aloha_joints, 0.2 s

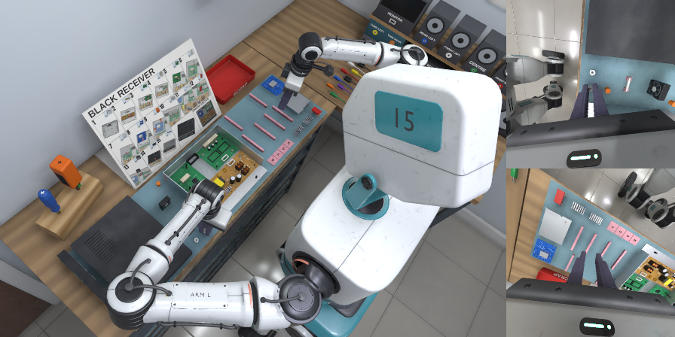R joints 99 63 -93 107 93 -88 21, 456 -306 144, 8 4 -100, -38 92 0, 24. L joints 93 46 -108 124 82 -76 7, 354 170 31, 0 0 -100, 95 30 0, 11. Torso joints 337. Base. Camera 108 455 1109, 23 -44 -87, -75 -65 14
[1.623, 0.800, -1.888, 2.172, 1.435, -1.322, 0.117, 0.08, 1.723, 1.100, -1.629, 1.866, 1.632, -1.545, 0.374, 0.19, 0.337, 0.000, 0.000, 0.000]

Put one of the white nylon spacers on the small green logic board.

[1.652, 0.807, -1.864, 2.185, 1.476, -1.349, 0.113, 0.00, 1.723, 1.101, -1.629, 1.867, 1.632, -1.544, 0.374, 0.19, 0.337, 0.000, 0.000, 0.000]
